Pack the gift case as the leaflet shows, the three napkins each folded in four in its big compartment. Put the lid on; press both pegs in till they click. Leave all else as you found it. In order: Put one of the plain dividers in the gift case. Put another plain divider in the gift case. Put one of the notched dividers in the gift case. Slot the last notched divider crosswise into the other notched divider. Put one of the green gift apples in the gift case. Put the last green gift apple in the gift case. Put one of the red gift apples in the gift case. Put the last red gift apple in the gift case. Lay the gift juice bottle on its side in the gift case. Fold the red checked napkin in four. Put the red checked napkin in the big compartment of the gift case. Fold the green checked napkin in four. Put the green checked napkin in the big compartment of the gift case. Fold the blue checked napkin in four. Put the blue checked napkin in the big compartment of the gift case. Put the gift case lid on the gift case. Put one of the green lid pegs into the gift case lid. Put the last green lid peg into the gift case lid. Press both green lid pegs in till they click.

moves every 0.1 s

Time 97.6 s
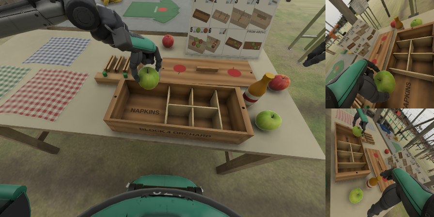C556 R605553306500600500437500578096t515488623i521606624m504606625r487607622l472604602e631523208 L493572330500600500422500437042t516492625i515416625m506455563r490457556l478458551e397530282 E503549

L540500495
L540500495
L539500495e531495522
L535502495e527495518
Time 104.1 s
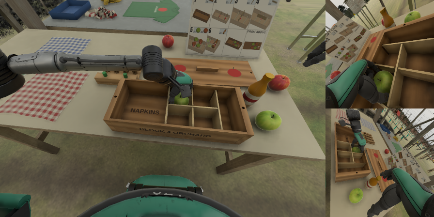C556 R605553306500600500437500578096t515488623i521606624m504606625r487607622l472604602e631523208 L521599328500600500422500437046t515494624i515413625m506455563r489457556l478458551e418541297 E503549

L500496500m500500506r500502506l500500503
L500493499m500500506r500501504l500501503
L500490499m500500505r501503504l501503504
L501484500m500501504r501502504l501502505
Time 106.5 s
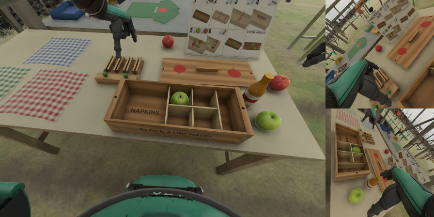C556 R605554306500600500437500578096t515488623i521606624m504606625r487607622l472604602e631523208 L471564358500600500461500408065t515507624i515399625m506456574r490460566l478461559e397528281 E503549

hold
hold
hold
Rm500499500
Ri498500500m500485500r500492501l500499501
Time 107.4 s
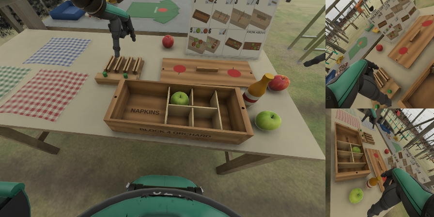C556 R605554306500600500437500578072t515488623i516604624m505546584r490540582l478542587e631523208 L471563358500600500461500408065t515507624i515399625m506456574r490460566l478461559e397528281 E503549

Rm501495484l502488465
Rl500501484
hold
R500501500t500501500i500499500m500500499l500501497
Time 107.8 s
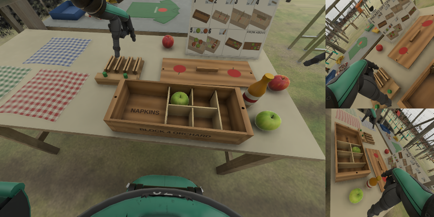C556 R605554306500600500437500578072t515488623i515605624m506543575r490540566l479539561e631523208 L471563358500600500461500408065t515507624i515399625m506456574r490460566l478461559e397528281 E503549

R499505499
R499511499t500505501i500496501
R498517499t500501500i500499500
R498524499t500501501i500499501
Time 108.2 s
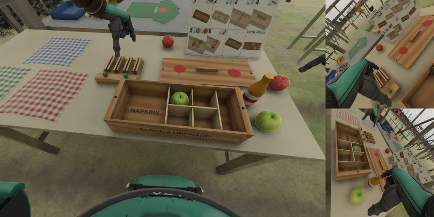C556 R604559306500600500437500578067t515491624i515602624m506543574r490540566l478539560e630523207 L471563358500600500461500408065t515507624i515399625m506456574r490460566l478461559e397528281 E503549

R497531498
R497536497t500501501i500499501
R497537497
R496536498t500502500i500498500
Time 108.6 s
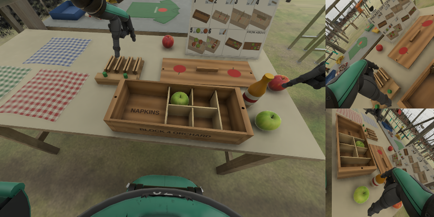C556 R603573305500600500437500578066t515491624i515601625m506543574r490540566l478539560e630522205 L471563358500600500461500408065t515507624i515399625m506456574r490460566l478461559e397528281 E503549

R496536498
R497533498
R497529498
R498522498
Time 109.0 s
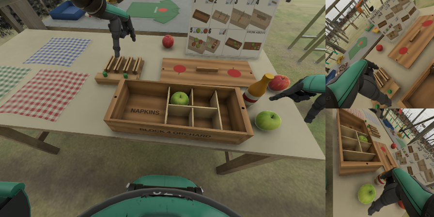C556 R602586304500600500437500578062t515493624i515597626m506543574r490540566l478539560e630522206 L471563358500600500461500408065t515507624i515399625m506456574r490460566l478461559e397528281 E503549

R498515499
R499508499
hold
R500500500t500499500
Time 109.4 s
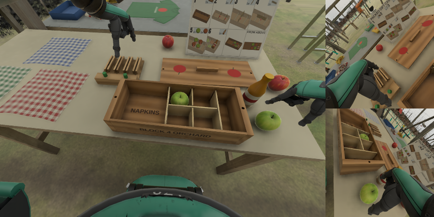C556 R601589303500600500437500578063t515492624i515597626m506543574r490540566l478539560e630522206 L471563358500600500461500408065t515507624i515399625m506456574r490460566l478461559e397528281 E503549

hold
hold
R500503500
R500508500
R501515501
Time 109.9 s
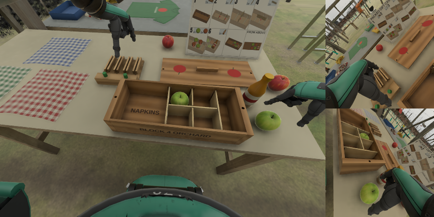C556 R601591304500600500437500578063t515492624i515597626m506543574r490540566l478539560e630522206 L471563358500600500461500408065t515507624i515399625m506456574r490460566l478461559e397528281 E503549

R501519501
R500520501
R500518500
R500515500
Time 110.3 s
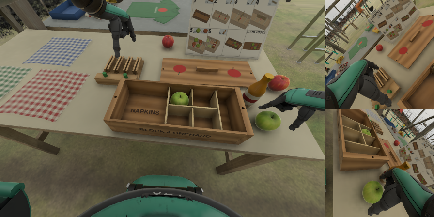C556 R602598304500600500437500578063t515492624i515597626m506543574r490540566l478539560e631523209 L471563358500600500461500408065t515507624i515399625m506456574r490460566l478461559e397528281 E503549

R500513500500500499500
R500509500
R500505500
R500502500
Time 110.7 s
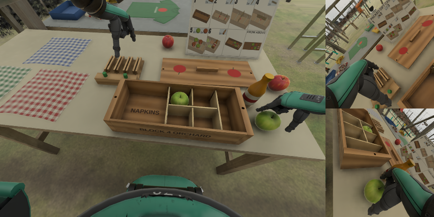C556 R602602304500600500437500578063t515492624i515597626m506543574r490540566l478539560e631524210 L471563358500600500461500408065t515507624i515399625m506456574r490460566l478461559e397528281 E503549

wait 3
Rt500506500i500500499
Rt500512500i500495499
Rt500512500i500495499
Rt500511500i500496498
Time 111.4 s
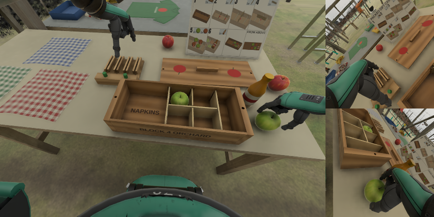C556 R602602304500600500437500578048t515504624i516590626m506543574r490540566l478539560e631524210 L471563358500600500461500408065t515507624i515399625m506456574r490460566l478461559e397528281 E503549

Rt500510500i500493499
Rt500504500i500490500
Rt500503500i499500500
Rt500503500i500497500
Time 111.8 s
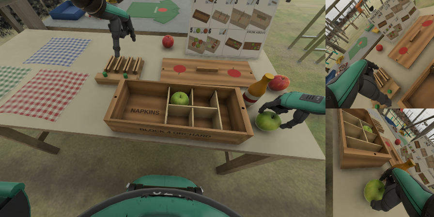C556 R602602304500600500437500578041t515509624i515587626m506543574r490540566l478539560e631524210 L471563358500600500461500408065t515507624i515399625m506456574r490460566l478461559e397528281 E503549

Rt500510500i500492500m500500497r500500498l501500498
Rt500515499i501485500r500500497
Rm500500497r500500497l501500497
Rt500515498i501486499m500500497r500500497
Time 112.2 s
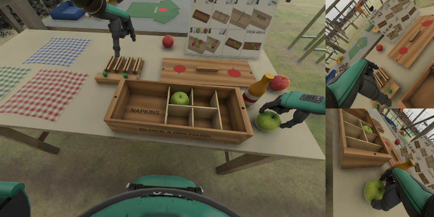C556 R602602304500600500437500578038t515511625i515585626m506544571r490540563l479539557e631524210 L471563358500600500461500408065t515507624i515399625m506456574r490460566l478461559e397528281 E503549

Rm500500497r500500497l500500498
Rm500500497r500500497l500500498
Rt501515499m500500497r500500497l500500498
hold
Rm500500497r500501497l500501498
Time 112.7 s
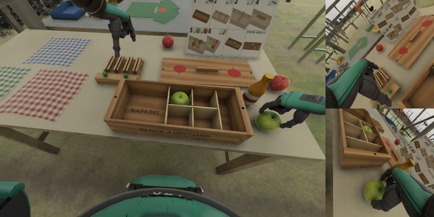C556 R602602304500600500437500578038t515511624i515584626m506544567r491539560l479540554e631524210 L471563358500600500461500408065t515507624i515399625m506456574r490460566l478461559e397528281 E503549

hold
hold
R500499500m500501498r499501499l500501498
R500497500
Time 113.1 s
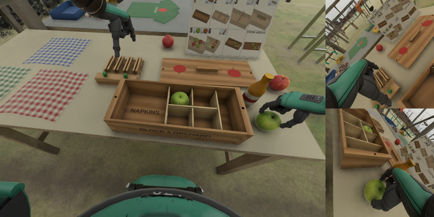C556 R602602304500600500437500578038t515511625i515584626m506544563r490541557l478541552e631524210 L471563358500600500461500408065t515507624i515399625m506456574r490460566l478461559e397528281 E503549

R500493500
R500489500t501516498i501485499r500502499
R500483499
R500479499t500506499i500494499m500500501
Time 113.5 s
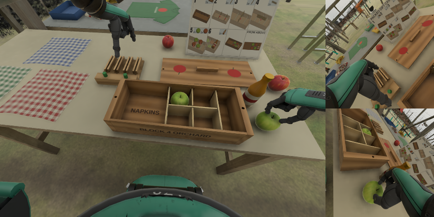C556 R602597304501600500437500578017t516526623i516570625m506545563r490543556l478541551e631523209 L471563358500600500461500408065t515507624i515399625m506456574r490460566l478461559e397528281 E503549

R501473499t499491501i499506500m500499507r500498506l501498505e497499491
R500468498t499487502i499510501r500498506e497500490
R499471498m500500506l500499504
R499483499t500495500m500500506r500500502
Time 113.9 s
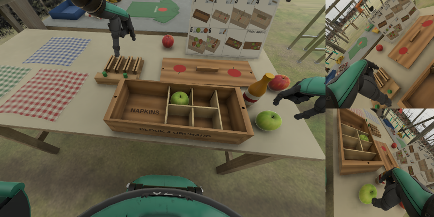C556 R601585303501600500437500578032t514514625i515579625m506544571r490541562l479540556e630522205 L471563358500600500461500408065t515507624i515399625m506456574r490460566l478461559e397528281 E503549

Rr500500502l500500502
Rr500500502
R500500500r500500502l500500502
R500500500t500497500i500503500r500500502l500500502
R500501500t500499500i500501500
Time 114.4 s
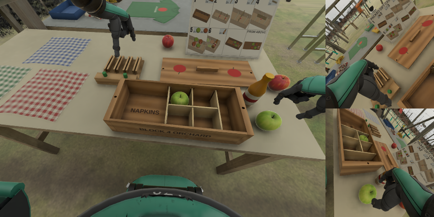C556 R601585303500600500437500578034t515513624i515581625m506544574r490541565l478539559e629522205 L471563358500600500461500408065t515507624i515399625m506456574r490460566l478461559e397528281 E503549

R500503500t500495500i500505500r500500501
R500504500t500499500i500501500
R500505500t500494500i500506500
R501505500t500499500i500501500
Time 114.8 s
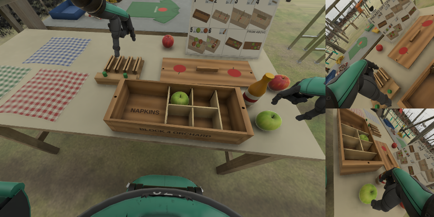C556 R601586303500600500437500578040t514509624i515584626m506544574r490541566l478539559e630522205 L471563358500600500461500408065t515507624i515399625m506456574r490460566l478461559e397528281 E503549

R501506500t500494500i500506500
R500506501t500499500i500501500
R500506501t500494500i500506500
R500506500t500498500i500501500
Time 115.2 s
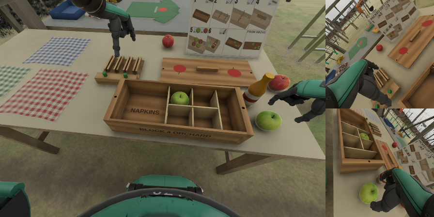C556 R602589304501600500437500578046t515505624i515589626m506544574r490541566l478539559e630522206 L471563358500600500461500408065t515507624i515399625m506456574r490460566l478461559e397528281 E503549

R500506500t500493500i500506500
R500506500t500498500i500502500
R500506501t500493500i500507500
R501506500
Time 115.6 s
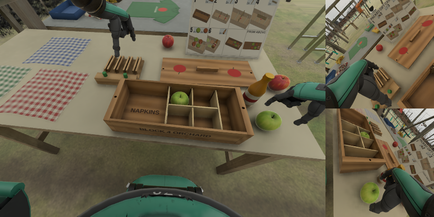C556 R602591304500600500437500578055t514499624i515595626m506544574r490541566l478539559e630523207 L471563358500600500461500408065t515507624i515399625m506456574r490460566l478461559e397528281 E503549

R501507500t501496500
R501508500
R500510500
R500512500
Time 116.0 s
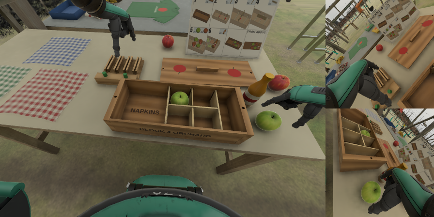C556 R602595304500600500437500578061t515495624i515598626m506544574r490541566l478539559e630523208 L471563358500600500461500408065t515507624i515399625m506456574r490460566l478461559e397528281 E503549

R500513500
R500514500
R500513500
R500512500
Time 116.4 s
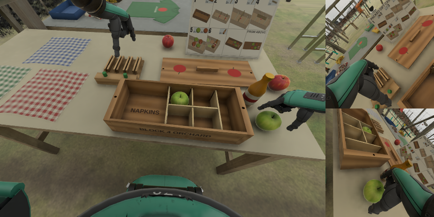C556 R602600304500600500437500578061t515495624i515598626m506544574r490541566l478539559e631524209 L471563358500600500461500408065t515507624i515399625m506456574r490460566l478461559e397528281 E503549

R500509500
R500506500
R500503500
hold
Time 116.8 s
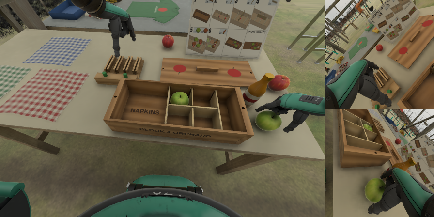C556 R602603304500600500437500578061t515495624i515598626m506544574r490541566l478539559e631524210 L471563358500600500461500408065t515507624i515399625m506456574r490460566l478461559e397528281 E503549

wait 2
Rt500504500i501497500
Rt500509500i501492500
Rt499512500i500490500
Rt500511500i500490500
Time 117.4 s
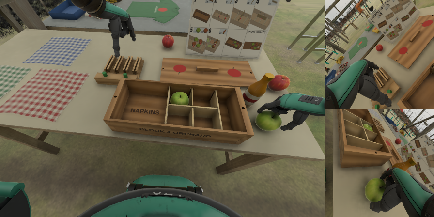C556 R602603304500600500437500578046t515506625i515589626m506544574r490541566l478539559e631524210 L471563358500600500461500408065t515507624i515399625m506456574r490460566l478461559e397528281 E503549

Rt500503500i500501500
Rt500504500i500496500m500500499
Rt500510500i500489500m500500497r500500497l501500498
Rt501516499i501483499
Rt501516499m500500497r500500497l501500497
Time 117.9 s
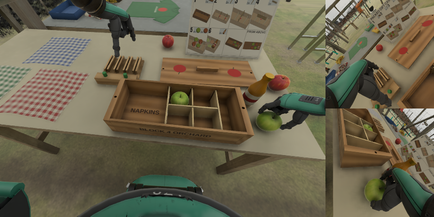C556 R602603304500600500437500578042t515509625i515586626m506544572r490541563l479539558e631524210 L471563358500600500461500408065t515507624i515399625m506456574r490460566l478461559e397528281 E503549

Rt501518499i501483499m500500497r500500497
Rt501518498i501483499m500500497l501500498
Rm500500497r500500497l500500498
Rm500500497l500500498
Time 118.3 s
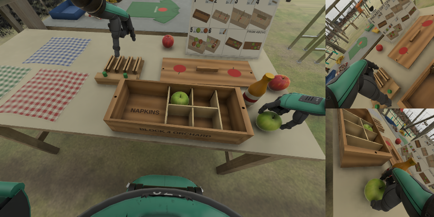C556 R602603304500600500437500578041t515509624i515586626m506544568r490540560l479540555e631524210 L471563358500600500461500408065t515507624i515399625m506456574r490460566l478461559e397528281 E503549

Rm500500497r500501497l500500498
hold
Rm500500497r500501498l500501498
hold
hold
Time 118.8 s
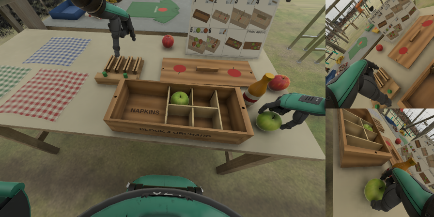C556 R602603304500600500437500578041t515509624i515586626m506544563r490541557l479540552e631524210 L471563358500600500461500408065t515507624i515399625m506456574r490460566l478461559e397528281 E503549

R500499500m500501499r499501499l500501499
R500497500
R500493500
R499490500
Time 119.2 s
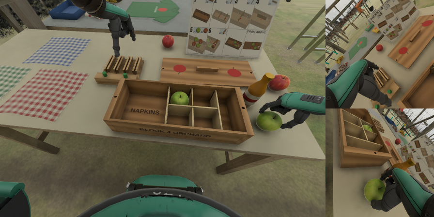C556 R602602304500600500437500578039t515511624i515585626m506545563r490542556l478541551e631524210 L471563358500600500461500408065t515507624i515399625m506456574r490460566l478461559e397528281 E503549

R499488499t500518498i502481498r500501499
R500489499t500518498i502482498
R500492499t500513498i501487498r500501500
R500495500t500504500i500495500m500500501r500500501
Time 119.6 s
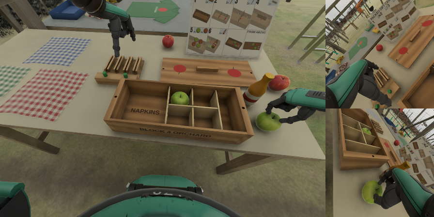C556 R602598304501600500437500578015t515527623i516569624m506545563r490543556l478541551e631523209 L471563358500600500461500408065t515507624i515399625m506456574r490460566l478461559e397528281 E503549

R500497500t500502500i499498500m500500502l501500501
R501498500t500493501i499505501
Rt500491501i499508501m500499507r500498506l501498505
Rt500487501i499511501m500500507
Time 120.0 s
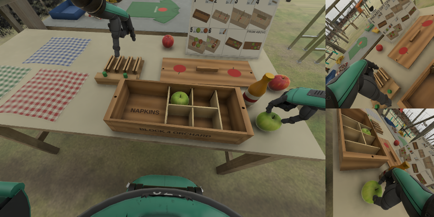C556 R602597304500600500437500578024t515520624i515574625m506544568r490541560l479540554e631523208 L471563358500600500461500408065t515507624i515399625m506456574r490460566l478461559e397528281 E503549

Rm500500506
Ri500504500m500500505r500500502l500500502
Rr500500502l500500502
Rt500497500i500503500r500500502
Ri500503500r500500502l500500502
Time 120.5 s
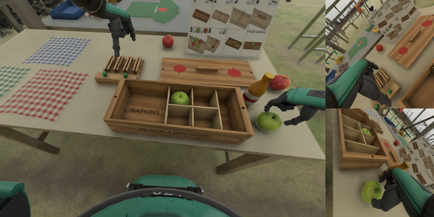C556 R602597304500600500437500578036t515512624i515581626m506544574r490541564l479539558e631523208 L471563358500600500461500408065t515507624i515399625m506456574r490460566l478461559e397528281 E503549

R500501500t500496500i500504500
Rt500496500i500504500r500499501
R500502499t500496500i500504500r500499501
Rt500496500i500504500
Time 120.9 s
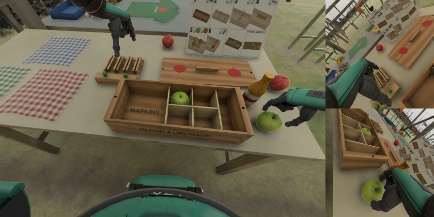C556 R602598304500600500437500578043t515508624i515586626m506544574r490540566l478539559e631523209 L471563358500600500461500408065t515507624i515399625m506456574r490460566l478461559e397528281 E503549

R500502499t500496500i500504500
Rt500495500i500504500
R500501499t500496500i500504500
R499501499t500495500i500504500
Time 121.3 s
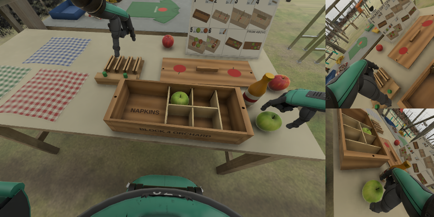C556 R602598303500600500437500578051t515502624i515592626m506544574r490540566l478539559e631523209 L471563358500600500461500408065t515507624i515399625m506456574r490460566l478461559e397528281 E503549

Rt500496500i500504500
R500502500t500495500i500504500
Rt500496500i500504500
R500501500t500497500
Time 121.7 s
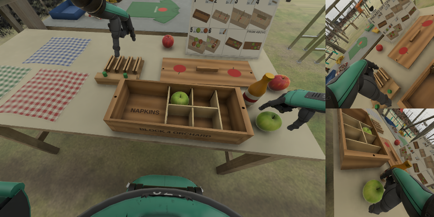C556 R602599303500600500437500578060t515496624i515598626m506544574r490540566l478539559e631523209 L471563358500600500461500408065t515507624i515399625m506456574r490460566l478461559e397528281 E503549

hold
R500500499
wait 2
R500500500
hold
R500501500
R500503500
R499505500
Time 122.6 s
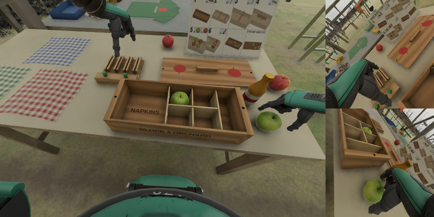C556 R602600303500600500437500578060t515495624i515598626m506544574r490540566l478539559e631523209 L471563358500600500461500408065t515507624i515399625m506456574r490460566l478461559e397528281 E503549

R499505500
R500505500
R500505500
R500506500
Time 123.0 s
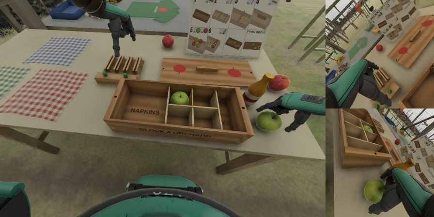C556 R602602303500600500437500578060t515495624i515598626m506544574r490540566l478539559e631524210 L471563358500600500461500408065t515507624i515399625m506456574r490460566l478461559e397528281 E503549

R500506500
R500505500
R499505500
R499505500
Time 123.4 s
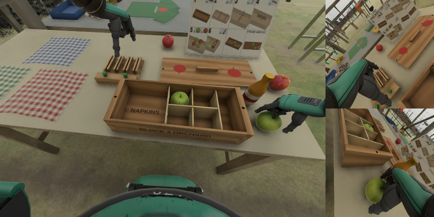C556 R602604303500600500437500578060t515495624i515598626m506544574r490540566l478539559e631524210 L471563358500600500461500408065t515507624i515399625m506456574r490460566l478461559e397528281 E503549

R500504500
R500502499
R500501499
hold
hold
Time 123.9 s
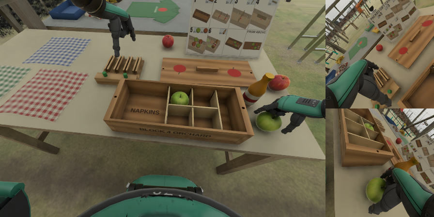C556 R602605303500600500437500578060t515495624i515598626m506544574r490540566l478539559e631524211 L471563358500600500461500408065t515507624i515399625m506456574r490460566l478461559e397528281 E503549

Rt500506500i500496500
Rt500511500i500490500
Rt500512500i500490500
Rt500505500i500491500
Ri501500500
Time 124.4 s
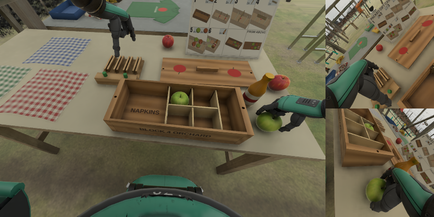C556 R602605303500600500437500578047t515505624i515589626m506544574r490540566l478539559e631524211 L471563358500600500461500408065t515507624i515399625m506456574r490460566l478461559e397528281 E503549

Rt501509500i501494500m500500498r500500499l501500499
Rt501516500i501487500m500500497r500500497l501500497
Rt501519499i501483500m500500497
Rt501519499i501482500m500500497r500500497l501500497
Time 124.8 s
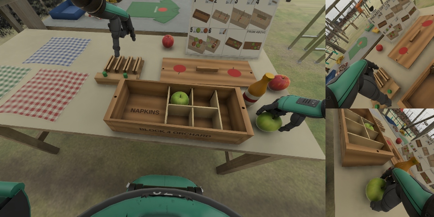C556 R602605303500600500437500578045t515507624i515589626m506544571r490540563l479539557e631524211 L471563358500600500461500408065t515507624i515399625m506456574r490460566l478461559e397528281 E503549

Ri501482499m500500497r500500497
Rm500500497r500500497l500500498
Rm500500497r500500497l500500498
hold
Rm500500497r500501497l500501498
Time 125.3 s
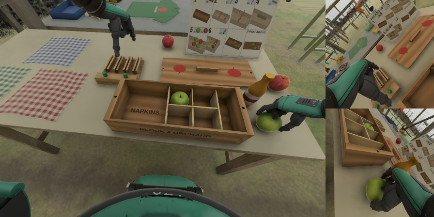C556 R602605303500600500437500578044t515507624i515588625m506544567r490540559l479540554e631524211 L471563358500600500461500408065t515507624i515399625m506456574r490460566l478461559e397528281 E503549

hold
Rm500500497l500501498
hold
Rm500501498r499501499l500501499
R500498500
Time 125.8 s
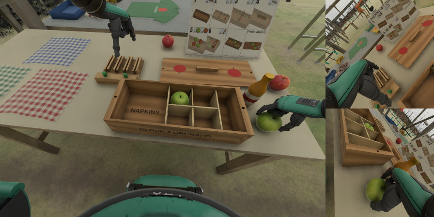C556 R602605303500600500437500578045t515507624i515588625m506545563r490541557l478541551e631524211 L471563358500600500461500408065t515507624i515399625m506456574r490460566l478461559e397528281 E503549

R500496500
R500493500r500502499
R500490500
R500488500
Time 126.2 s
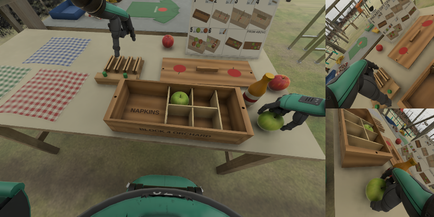C556 R602603303500600500437500578045t515507624i515588625m506545563r490543556l478542551e631524210 L471563358500600500461500408065t515507624i515399625m506456574r490460566l478461559e397528281 E503549

R500488500
R500489500
R500492500
R500495500
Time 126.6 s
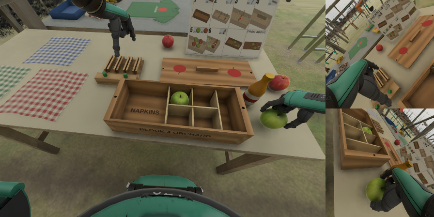C556 R602599303500600500437500578045t515507624i515588625m506545563r490543556l478542551e631523209 L471563358500600500461500408065t515507624i515399625m506456574r490460566l478461559e397528281 E503549

hold
hold
hold
R500496500
R500491499
